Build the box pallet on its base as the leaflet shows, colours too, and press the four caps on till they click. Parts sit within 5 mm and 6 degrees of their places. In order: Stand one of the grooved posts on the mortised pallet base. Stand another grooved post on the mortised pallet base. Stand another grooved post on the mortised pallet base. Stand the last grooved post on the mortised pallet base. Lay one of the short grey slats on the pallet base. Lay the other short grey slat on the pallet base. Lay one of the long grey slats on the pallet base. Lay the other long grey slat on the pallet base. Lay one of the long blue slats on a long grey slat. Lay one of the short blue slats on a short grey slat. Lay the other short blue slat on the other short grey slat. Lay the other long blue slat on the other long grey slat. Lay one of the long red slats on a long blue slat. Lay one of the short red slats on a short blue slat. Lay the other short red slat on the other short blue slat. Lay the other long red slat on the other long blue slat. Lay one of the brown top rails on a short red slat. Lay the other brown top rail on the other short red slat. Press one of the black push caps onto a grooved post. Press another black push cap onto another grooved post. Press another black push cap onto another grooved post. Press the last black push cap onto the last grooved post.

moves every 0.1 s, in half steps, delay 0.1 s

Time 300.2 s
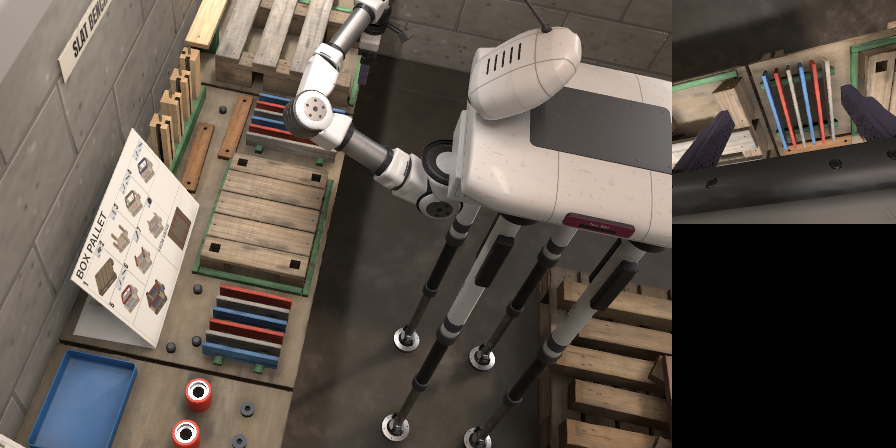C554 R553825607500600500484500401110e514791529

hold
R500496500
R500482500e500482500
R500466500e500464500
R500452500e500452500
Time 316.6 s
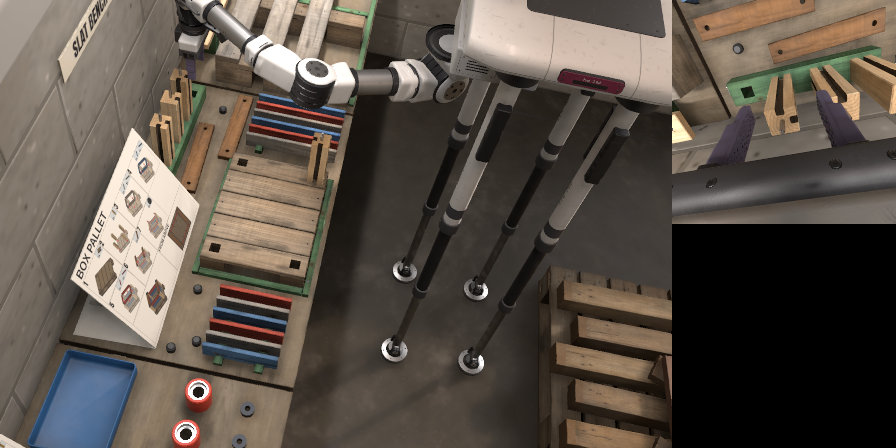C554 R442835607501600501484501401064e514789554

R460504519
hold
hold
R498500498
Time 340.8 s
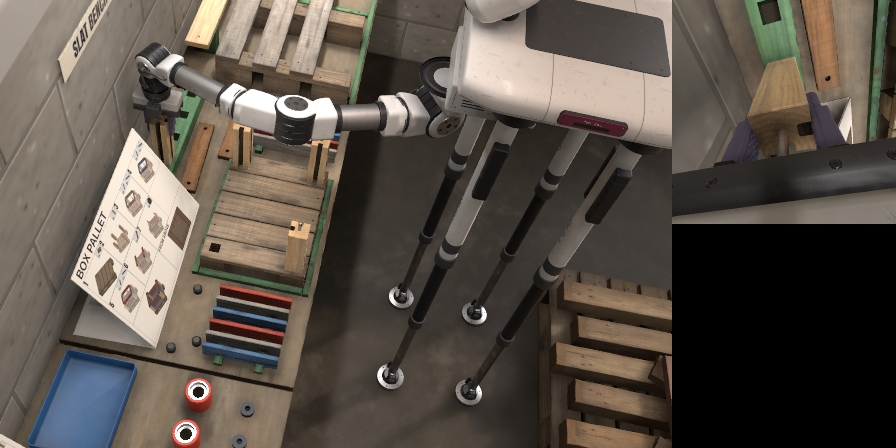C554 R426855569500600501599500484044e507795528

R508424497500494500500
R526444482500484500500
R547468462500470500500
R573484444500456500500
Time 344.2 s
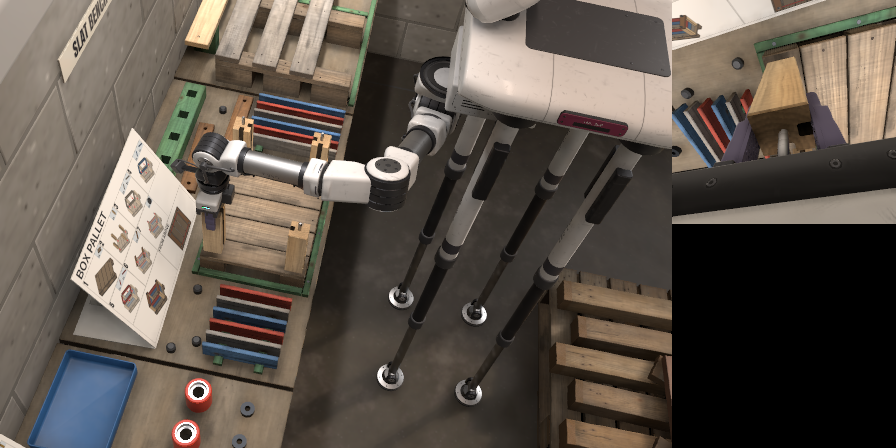C554 R466850498500600500516500599044e554783478

R500504500
R500500500
hold
R500500500500500500510
R500500500500500500509
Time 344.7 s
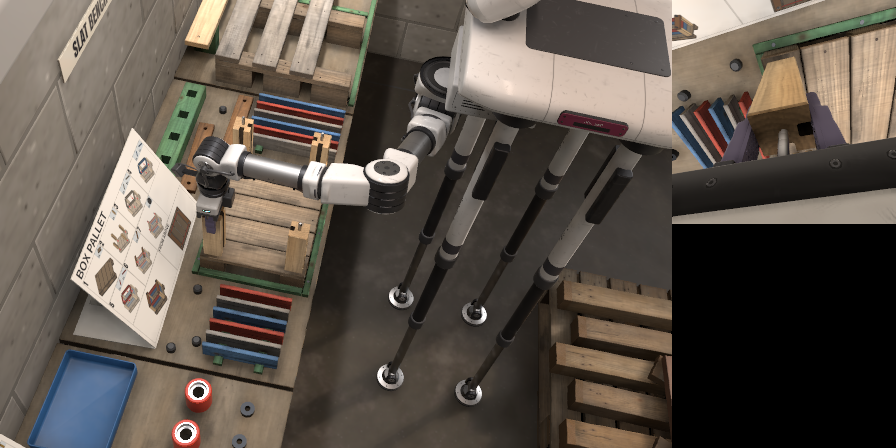C554 R466853498500600501516499599044e553784478

hold
hold
hold
hold
R500496500
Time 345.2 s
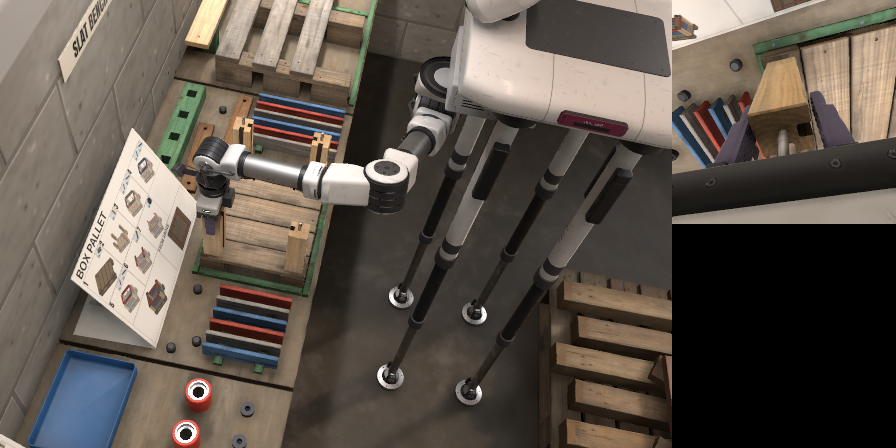C554 R466853498500600500516500599053e554784478

R500474500
R500444500
R500410498
R500386496
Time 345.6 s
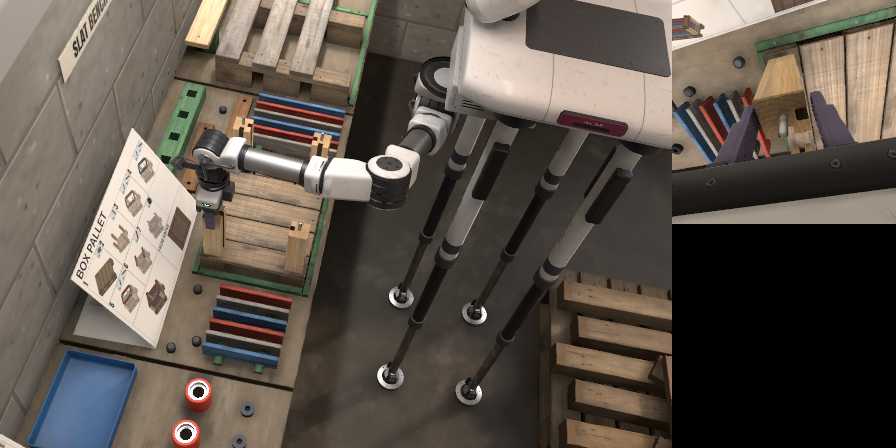C554 R466845498500600500516500599053e554781478

R503380484e511460511
R509390467e510482503
R517426441e517498493
R521470418e525504488
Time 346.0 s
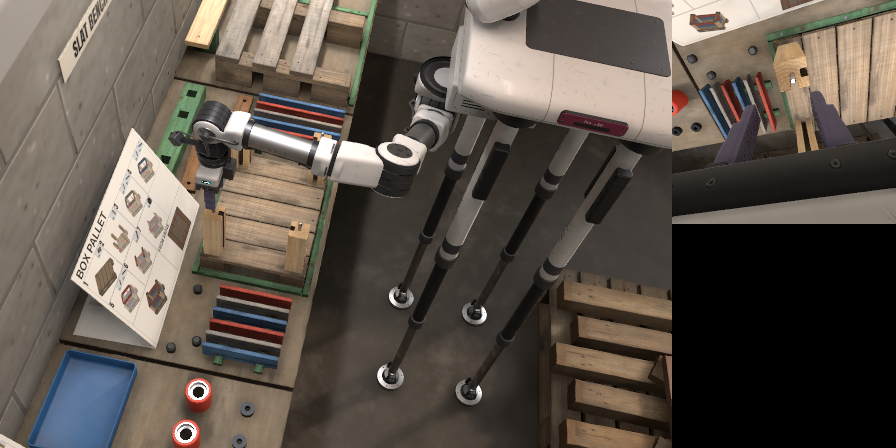C554 R467821493499600500517500599053e556773480

R526522404
R527562402
R524590408
R521600418
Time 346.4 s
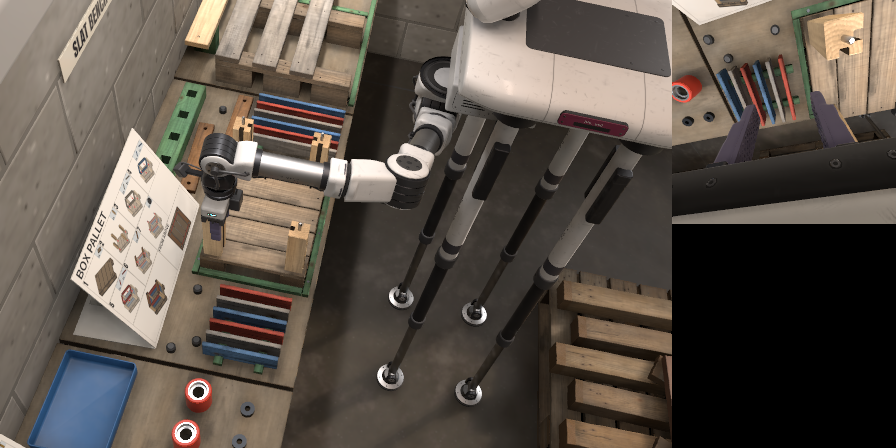C554 R472827474500600501517499599053e561777476

R520606425
R520608427
R518608427
R518606429
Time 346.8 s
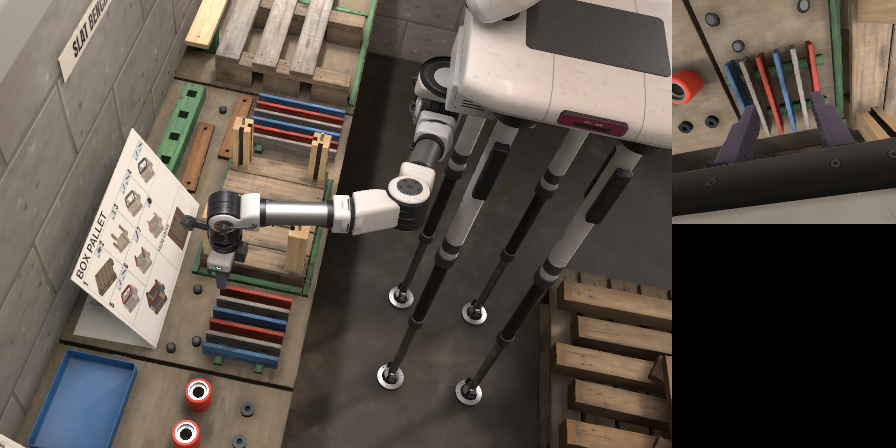C554 R476850458500600501516499599053e565789472

R520602431
R517594437
R512572451
R509548469
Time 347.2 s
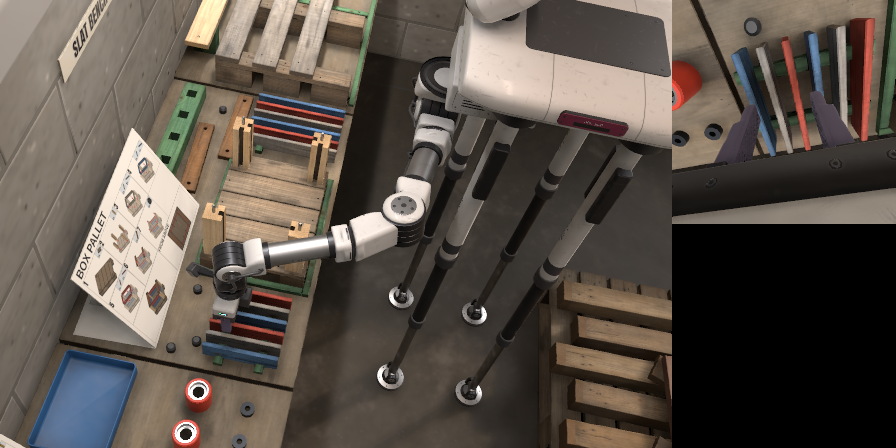C554 R479870444500600501516499599053e566801470

R505524484
hold
hold
hold
hold
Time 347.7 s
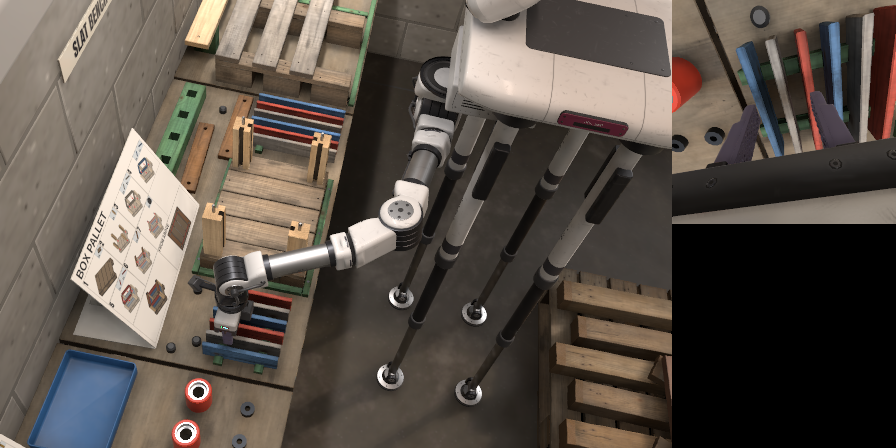C554 R480875441499600500516500599053e565804470

R522502496500500500467
R545508492
R559512489
R553518493
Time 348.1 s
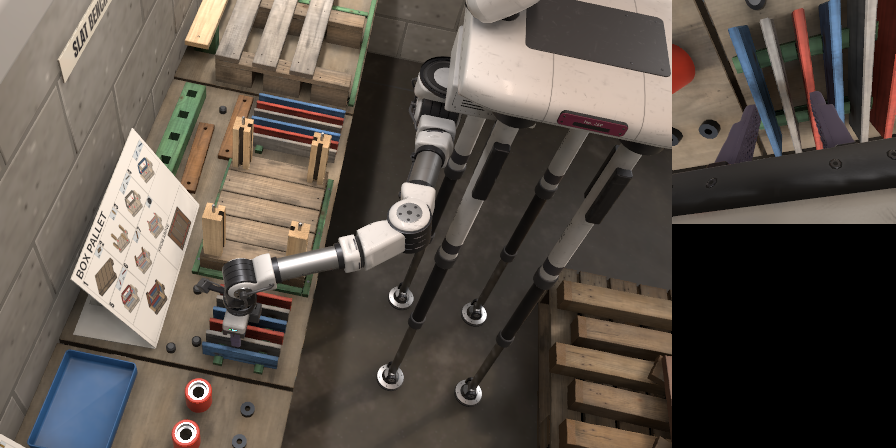C554 R486876440499600500516500599045e570804469

R535532495
R514546497
R504548500
R500536500
